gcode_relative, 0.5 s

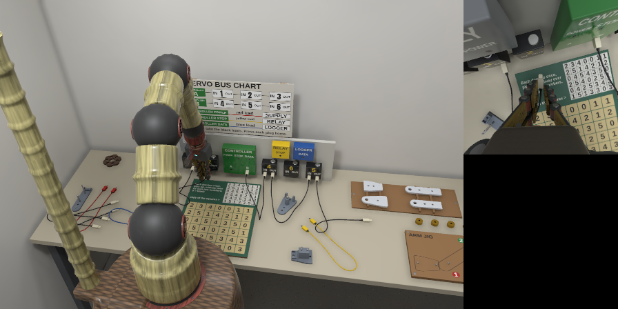R 686 149 85, 17 -2 -99, -13 -99 0, 12. Base. Camera -543 -373 1264, 74 24 -63, 27 -96 -5

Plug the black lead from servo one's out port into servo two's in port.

G91 G1 X30.6 Y16.9 Z-16.2 A0.2 B-0.1 C10.3 S0.0
